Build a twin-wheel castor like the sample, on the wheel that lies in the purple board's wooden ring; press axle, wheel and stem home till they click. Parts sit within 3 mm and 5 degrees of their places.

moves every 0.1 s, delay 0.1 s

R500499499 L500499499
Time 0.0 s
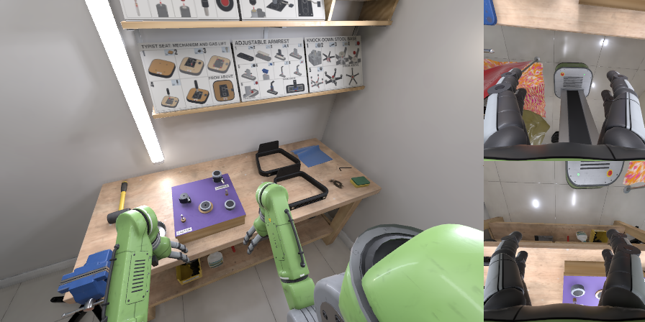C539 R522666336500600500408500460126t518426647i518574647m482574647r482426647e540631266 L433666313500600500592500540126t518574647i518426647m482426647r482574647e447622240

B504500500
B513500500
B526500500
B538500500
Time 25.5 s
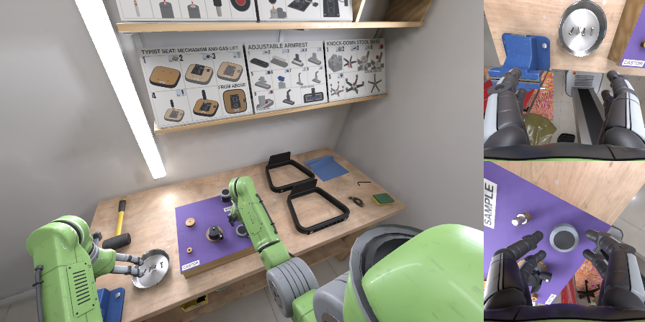C539 R501682357500600499573499432064t518460647i518540647m482540647r482460647e531625286 L402657299500600500592500540126t518574647i518426647m482426647r482574647e440619237

R500509499
hold
hold
R501500499t500503500i500497500m500497500r500503500
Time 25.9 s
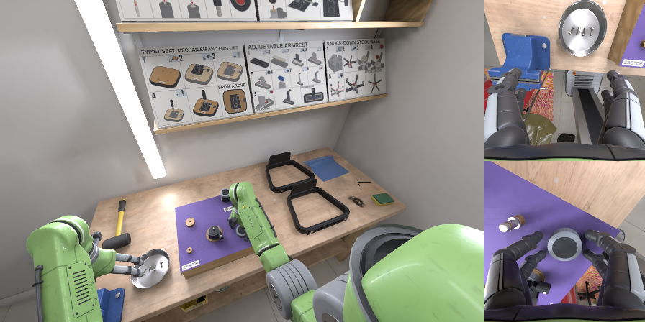C539 R501687357500600500573500432064t518460647i518540647m482540647r482460647e531627286 L402657299500600500592500540126t518574647i518426647m482426647r482574647e440619237

Rt500508500i500492500m500492500r500508500
Rt500512500i500488500m500488500r500512500
Rt500512500i500488500m500488500r500512500
Rt500502499i500498499m500498499r500502499
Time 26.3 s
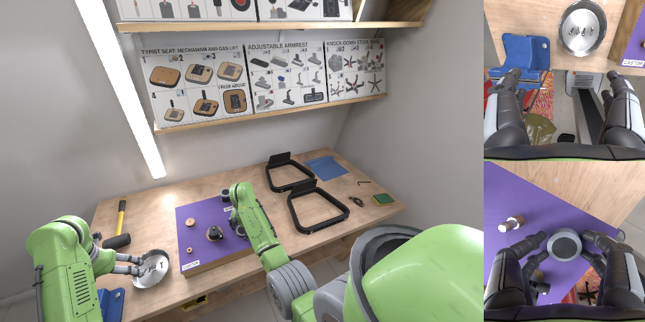C539 R501687357500600500573500432055t518465647i518535647m482535647r482464647e531627285 L402657299500600500592500540126t518574647i518426647m482426647r482574647e440619237

Rt500510497i500486496m500486496r500514496
Rt500522492i500470488m500468487r500530488
Rt500533486i500456477m500455477r500544478
R500498499t500532485i500456476m500455476r500544477
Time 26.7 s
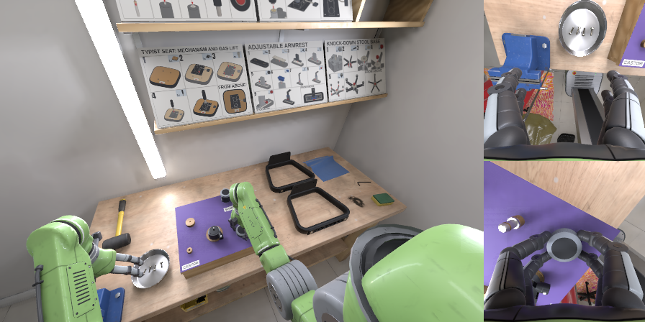C539 R501687357500600500573500432037t518474646i518526646m482527646r482473645e531627285 L402657299500600500592500540126t518574647i518426647m482426647r482574647e440619237

R500490499i500457477m500456477
R499480499500499500500r500543478
R491468498500492500500t499530486
R480463498500484500500
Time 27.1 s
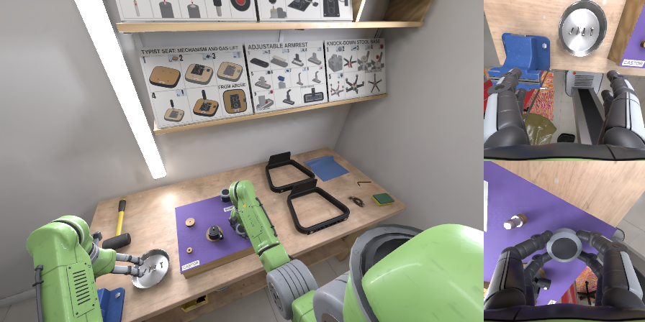C539 R500683356500600500574500432034t519475645i518526645m482526645r482474645e531626285 L402657299500600500592500540126t518574647i518426647m482426647r482574647e440619237

R464472497500473500500
R453487496500464500500
R447497495500460500500
R449500496500462500500
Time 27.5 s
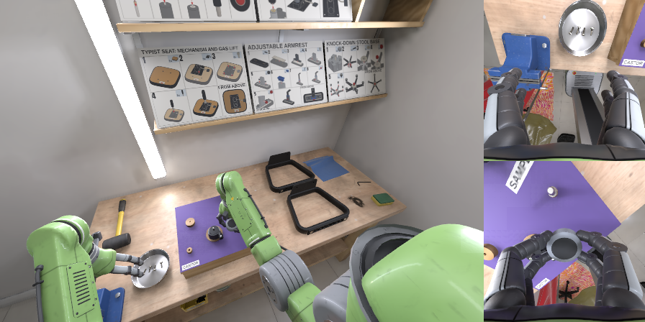C539 R487673356500600500592500462034t519475645i518526645m482526645r482474645e525620289 L401657299500600500592500540126t518574647i518426647m482426647r482574647e440619238

R461500497500469500500
R474500497500479501500
R488499498500489502500
R497500498
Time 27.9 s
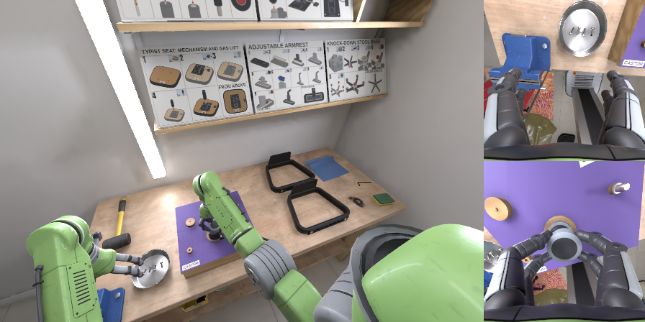C539 R471673354501600500600499505034t519475645i518525645m482526645r482474645e517616293 L402657299500600500592500540126t518574647i518426647m482426647r482574647e441619237

hold
hold
hold
hold
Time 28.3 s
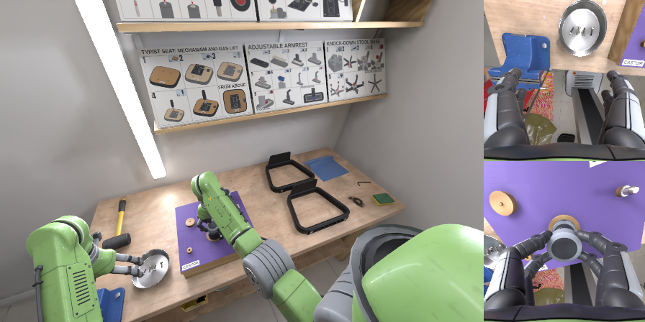C539 R470673354500600500600500508034t519475645i518525645m482526645r482474645e516617293 L402657299500600500592500540126t518574647i518426647m482426647r482574647e440619237

R501502500
R501506501
R502508500
R502508500
